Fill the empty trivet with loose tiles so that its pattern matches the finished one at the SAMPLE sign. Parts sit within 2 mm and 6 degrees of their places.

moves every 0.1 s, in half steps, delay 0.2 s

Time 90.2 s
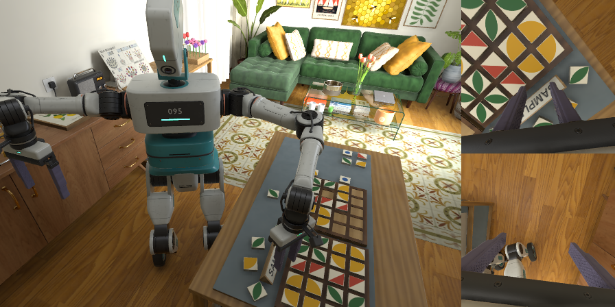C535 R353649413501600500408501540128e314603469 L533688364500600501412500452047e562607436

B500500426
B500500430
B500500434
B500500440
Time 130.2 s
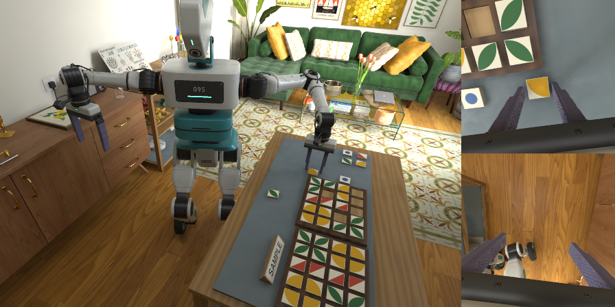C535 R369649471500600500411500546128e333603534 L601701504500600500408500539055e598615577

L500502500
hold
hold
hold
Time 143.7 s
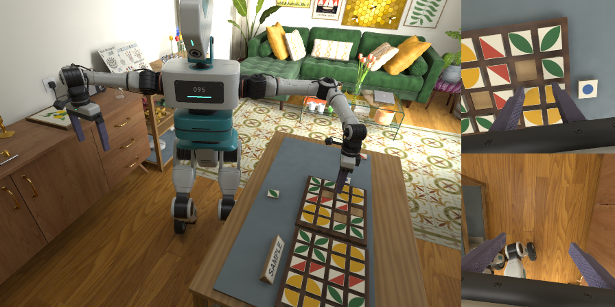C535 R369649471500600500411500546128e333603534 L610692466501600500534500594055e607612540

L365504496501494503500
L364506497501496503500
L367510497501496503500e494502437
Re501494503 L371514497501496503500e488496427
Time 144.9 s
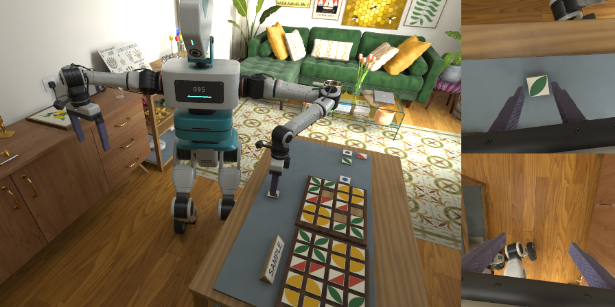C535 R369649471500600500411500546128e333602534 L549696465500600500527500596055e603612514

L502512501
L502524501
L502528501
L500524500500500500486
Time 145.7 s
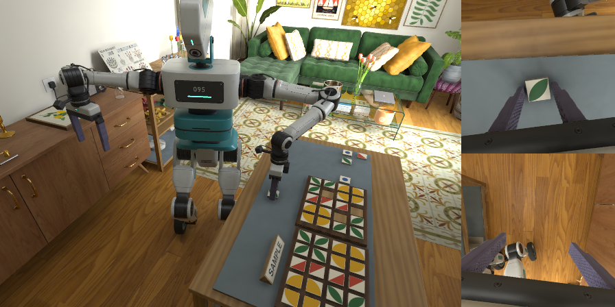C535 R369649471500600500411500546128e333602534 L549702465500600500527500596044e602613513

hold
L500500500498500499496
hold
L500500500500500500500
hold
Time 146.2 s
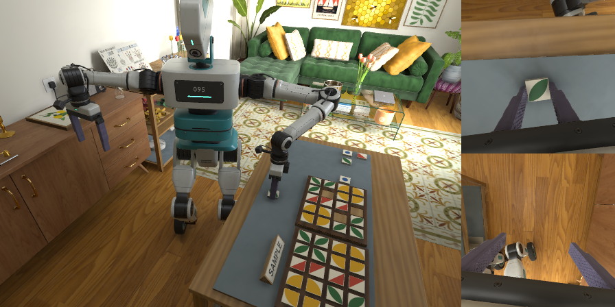C535 R369649471500600500411500546128e333602534 L549702465500600500527500596044e603613514

hold
L500492500
L500480500
L501464498
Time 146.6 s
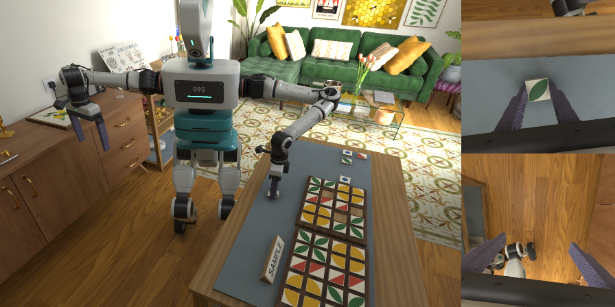C535 R369649471500600500411500546128e333602534 L549702465500600500527500596044e603613514

L506454497
L523460488500502500500
L544472474
L571484459500504500500
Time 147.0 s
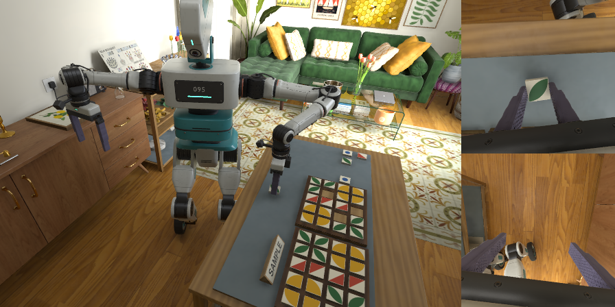C535 R369649471500600500411500546128e333602534 L551693464500600500528500596044e604612516

L591494448500504500500
L602500445501504498500
L603500443499504497500
L603500443499506497500
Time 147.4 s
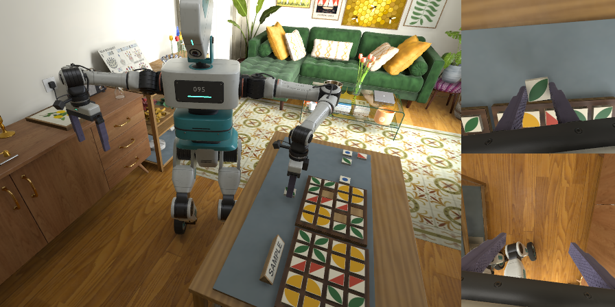C535 R369649471500600500411500546128e333602534 L570691453499600501531500595044e604612519

L603500443498506499500e495494476
L604502441498506499500e492494470
L601502442e487500461
L591506448499504497500e481504455
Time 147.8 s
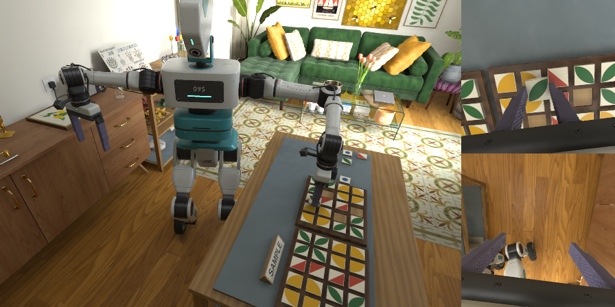C535 R369649471500600500411500546128e333602534 L595692440499600501535500594044e603611514

L576508455e481502457
L551510471497502496500
L527510485499502497500
L510506494
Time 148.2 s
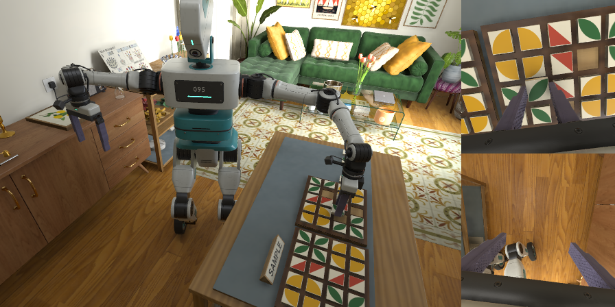C535 R369649471500600500411500546128e333602534 L608693432499600500536500593044e599612505

L502504497
hold
hold
hold
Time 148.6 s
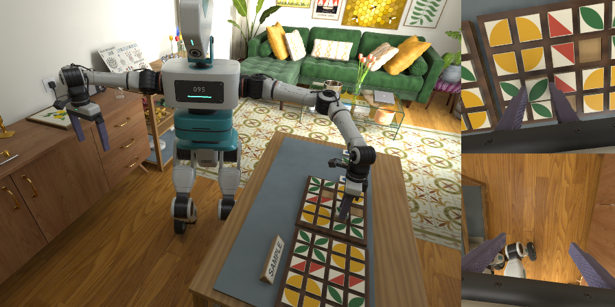C535 R369649471500600500411500546128e333602534 L610694431500600500537500593044e598612504

L500508500
L500516500
L500520500
L500518500
L500514500
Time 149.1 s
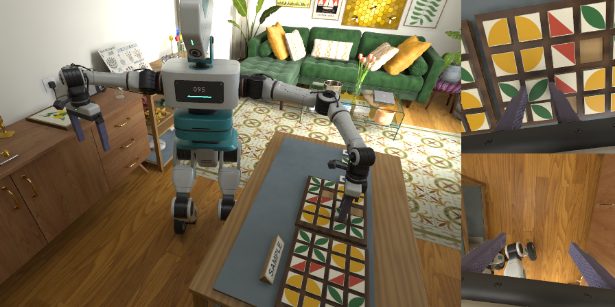C535 R369649471500600500411500546128e333602534 L610696431500600500537500593044e598613503

L498510499
hold
hold
L500500500
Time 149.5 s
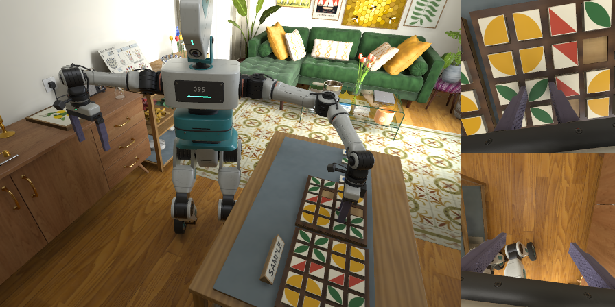C535 R369649471500600500411500546128e333602534 L610699431500600500537500593044e598614503

hold
L500500500500500500510
L500500500500500500503
hold
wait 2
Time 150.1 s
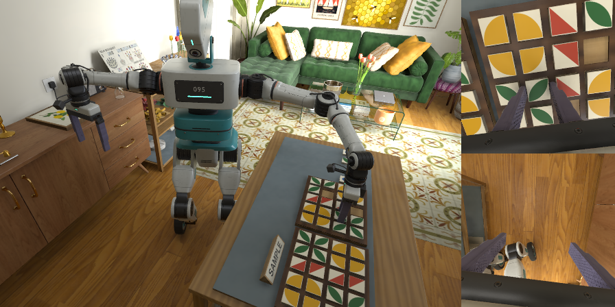C535 R369649471500600500411500546128e333602534 L610699431500600500537500593047e598614503

hold
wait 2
L500490500
L500480500
L502468501
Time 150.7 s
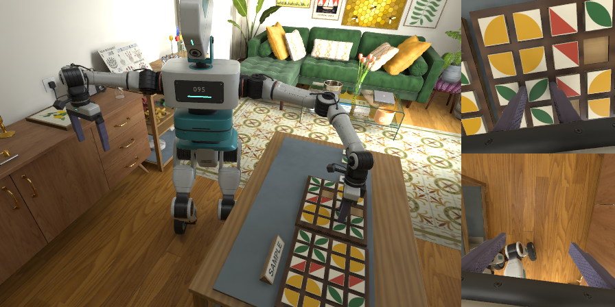C535 R369649471500600500411500546128e333602534 L610698431500600500537500593047e598614503

L505464507500496500508
L516472525500480500500
L528484548500460500500
L545494576500438500500
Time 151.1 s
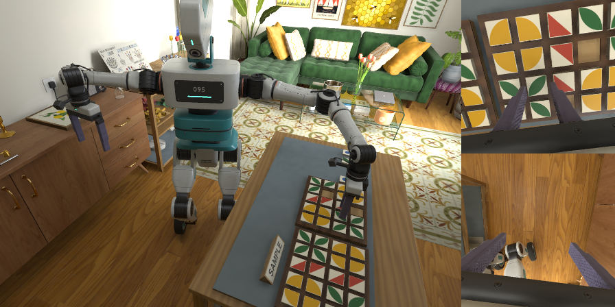C535 R369649471500600500411500546128e333602534 L612691435500600500527500596054e600612507

L557498594500422500500
L561500603500414500500
L562500606500412500500
L563502609502412501500
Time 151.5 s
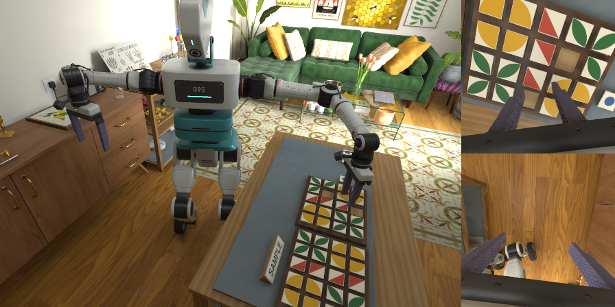C535 R369649471500600500411500546128e333602534 L622691452501600500477501597055e606612525

L563500609501412503500
L562500606499412502500e498506581
L562500606500412500500e494512577
L562500606502412501500
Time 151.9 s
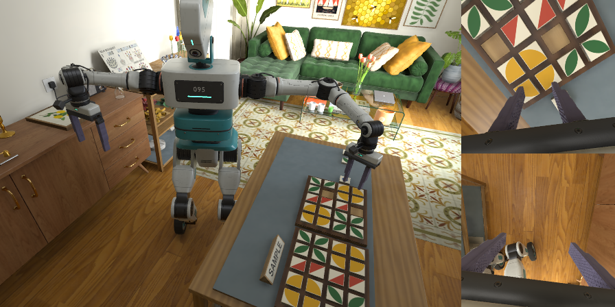C535 R369649471500600500411500546128e333603534 L638691479500600499416500555055e607612545

L564502607502412501500
L564502607501412498500
L564502607501412498500e490502547
L564506607500412500500e490506538
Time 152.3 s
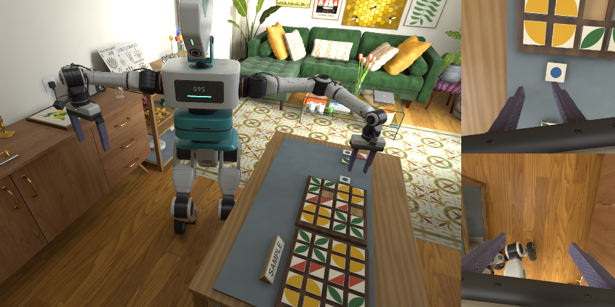C535 R369649471500600500411500546128e333602534 L652691502500600500400500491055e605614559

L564512607500412500500e490508531
L562516606501414498500e493506521
L561516600501416498500e498506508
L554514588500426500500e503508495
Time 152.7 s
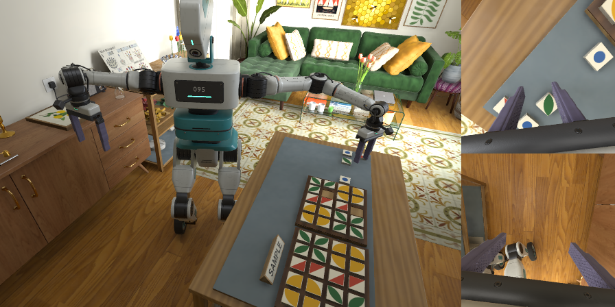C535 R369648471500600500411500546128e333602534 L664693523500600500422499437055e603615566

L543512570500442500500
L527506545501464498500
L514504524503482499500
L505502507503492499500
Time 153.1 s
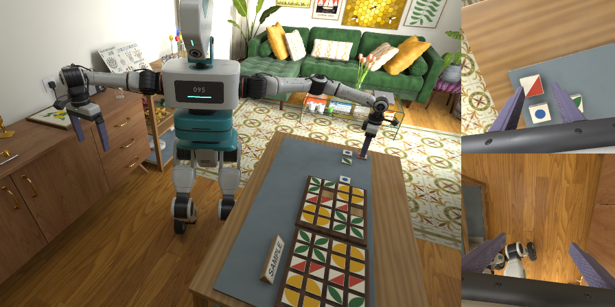C535 R369649471500600500411500546128e333603534 L673696538500600499457499410055e603616564

hold
hold
L500512500
L501524498500502500500
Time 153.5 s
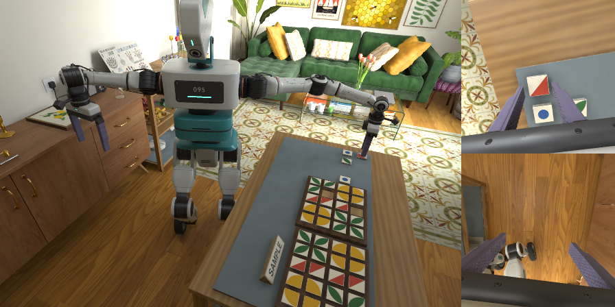C535 R369649471500600500411500546128e333603534 L674696539500600500461500408055e604616564

L501528498
L500524500500502500486
L500514500
L500506500
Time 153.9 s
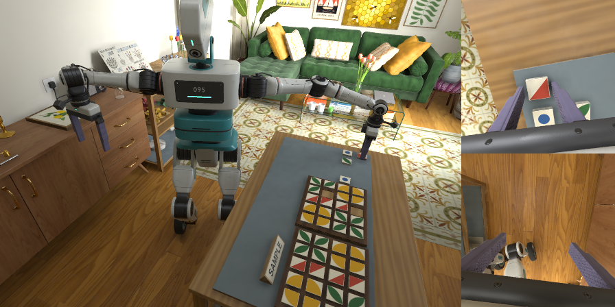C535 R369649471500600500411500546128e333603534 L674701539500600500459500409055e604618562

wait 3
L500502500500500500496
hold
hold
L500492500
L500480500
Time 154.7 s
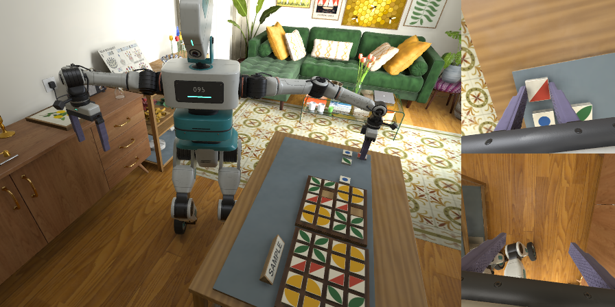C535 R369649471500600500411500546128e333603534 L674702539500600500459500409044e604618562

L500462500
L497450494500502500500
L486454472500512500500
L476466445500524500500e494492510
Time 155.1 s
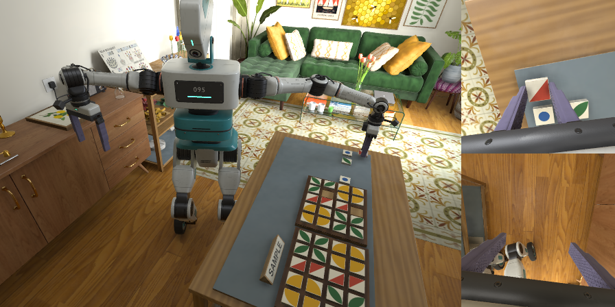C535 R369649471500600500411500546128e333603534 L673693538500600500458500409044e604615564

L461480414500538500500e501498498
L451490390500548500500e504498484
L445496377500552500500e511496467
L444500375499554502500e510498457
